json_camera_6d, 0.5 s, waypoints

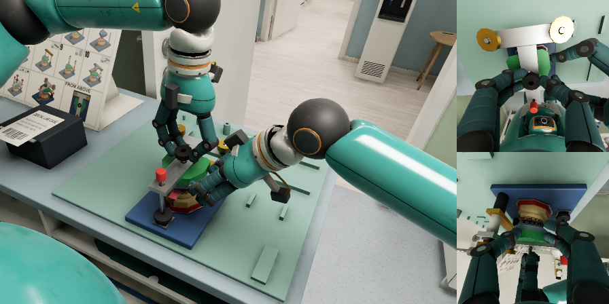R -36 46 553, -61 32 73, -46 61 -65, 35, tips 0 -27 145, 12 26 147, -12 25 147. L -72 -2 544, -11 78 62, 82 42 -38, 19, tips 0 17 144, 12 -17 145, -12 -20 145. Base. Camera 467, 8 -80 -60
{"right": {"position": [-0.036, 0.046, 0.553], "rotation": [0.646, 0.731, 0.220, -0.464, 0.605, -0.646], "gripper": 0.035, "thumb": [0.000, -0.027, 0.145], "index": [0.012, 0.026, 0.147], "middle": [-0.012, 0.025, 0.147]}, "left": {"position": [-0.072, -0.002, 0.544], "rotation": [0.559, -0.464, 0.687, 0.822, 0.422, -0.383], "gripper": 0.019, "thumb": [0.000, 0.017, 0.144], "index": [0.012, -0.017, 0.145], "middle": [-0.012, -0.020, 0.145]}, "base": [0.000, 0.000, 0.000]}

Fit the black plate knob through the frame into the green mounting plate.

{"right": {"position": [-0.036, 0.046, 0.554], "rotation": [0.647, 0.730, 0.222, -0.462, 0.606, -0.648], "gripper": 0.034, "thumb": [0.000, -0.025, 0.146], "index": [0.012, 0.026, 0.147], "middle": [-0.012, 0.026, 0.147]}, "left": {"position": [-0.074, 0.002, 0.546], "rotation": [0.994, 0.109, -0.020, -0.084, 0.623, -0.778], "gripper": 0.004, "thumb": [0.000, 0.005, 0.140], "index": [0.012, -0.009, 0.143], "middle": [-0.012, -0.007, 0.142]}, "base": [0.000, 0.000, 0.000]}
